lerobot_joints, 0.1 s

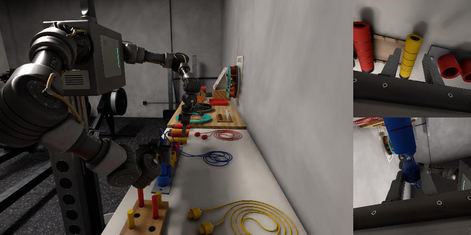R joints 40 65 -95 102 10 50 -136, 370 -226 188, 9 100 0, -100 9 0, 29. L joints 82 23 -119 95 -63 -1 -24, 445 204 69, -17 1 -98, -9 -100 0, 42. Torso joints 837. Base. Camera 473 -924 474, -6 96 -26, 100 5 -2
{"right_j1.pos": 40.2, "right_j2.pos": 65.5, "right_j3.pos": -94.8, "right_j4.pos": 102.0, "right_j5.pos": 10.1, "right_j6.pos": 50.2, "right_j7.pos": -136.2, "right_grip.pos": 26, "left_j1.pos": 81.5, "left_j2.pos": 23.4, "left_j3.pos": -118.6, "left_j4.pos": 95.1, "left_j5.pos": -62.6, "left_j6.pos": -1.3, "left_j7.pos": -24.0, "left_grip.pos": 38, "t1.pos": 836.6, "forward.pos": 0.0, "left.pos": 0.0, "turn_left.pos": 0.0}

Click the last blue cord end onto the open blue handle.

{"right_j1.pos": 38.5, "right_j2.pos": 63.5, "right_j3.pos": -94.8, "right_j4.pos": 98.8, "right_j5.pos": 11.1, "right_j6.pos": 51.7, "right_j7.pos": -136.6, "right_grip.pos": 0, "left_j1.pos": 81.6, "left_j2.pos": 23.5, "left_j3.pos": -118.6, "left_j4.pos": 95.2, "left_j5.pos": -62.6, "left_j6.pos": -1.3, "left_j7.pos": -24.0, "left_grip.pos": 38, "t1.pos": 836.6, "forward.pos": 0.0, "left.pos": 0.0, "turn_left.pos": 0.0}
